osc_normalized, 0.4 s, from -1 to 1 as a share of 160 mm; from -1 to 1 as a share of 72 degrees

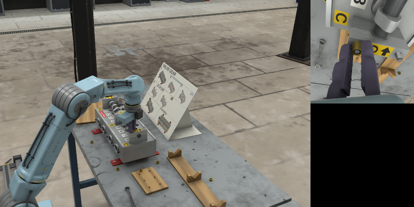R 556 197 182, -1 0 -100, 87 49 -1, 12. Base. Camera 83 -1005 922, 39 81 -43, 90 -43 1

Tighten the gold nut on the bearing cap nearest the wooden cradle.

[-0.001, -0.031, 0.002, -0.005, -0.003, -0.653, 1.00, 0.000, 0.000, 0.000]
